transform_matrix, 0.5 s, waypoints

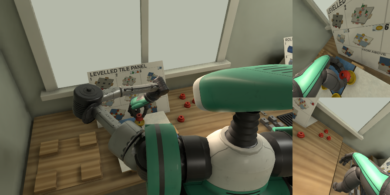R 440 -275 156, 0 1 -100, 99 10 0, 64, tips 15 7 124, 24 86 126, 7 87 125, -10 41 66, -22 39 59. L 475 251 113, 1 0 -100, -25 -97 0, 23, tips 15 -26 124, 24 -64 125, 6 -64 126, -10 -43 56, -22 -42 51. Base. Camera -300 258 798, 80 -5 -60, -6 -100 0
right matrix: -0.102 0.995 0.001 0.440 0.995 0.102 0.006 -0.275 0.006 0.002 -1.000 0.156; gripper: 0.064; thumb: 0.015 0.007 0.124; index: 0.024 0.086 0.126; middle: 0.007 0.087 0.125; ring: -0.010 0.041 0.066; little: -0.022 0.039 0.059
left matrix: 0.967 -0.253 0.011 0.475 -0.253 -0.968 0.001 0.251 0.011 -0.004 -1.000 0.113; gripper: 0.023; thumb: 0.015 -0.026 0.124; index: 0.024 -0.064 0.125; middle: 0.006 -0.064 0.126; ring: -0.010 -0.043 0.056; little: -0.022 -0.042 0.051
base: 0.000 0.000 0.000

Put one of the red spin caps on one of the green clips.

right matrix: -0.102 0.995 0.001 0.441 0.995 0.102 0.007 -0.275 0.007 0.002 -1.000 0.156; gripper: 0.065; thumb: 0.015 0.008 0.124; ring: -0.010 0.041 0.065
left matrix: 0.969 -0.249 0.008 0.476 -0.249 -0.969 0.004 0.251 0.006 -0.006 -1.000 0.094; gripper: 0.009; thumb: 0.015 -0.033 0.122; index: 0.023 -0.061 0.124; middle: 0.006 -0.060 0.124; ring: -0.011 -0.043 0.056; little: -0.021 -0.040 0.052
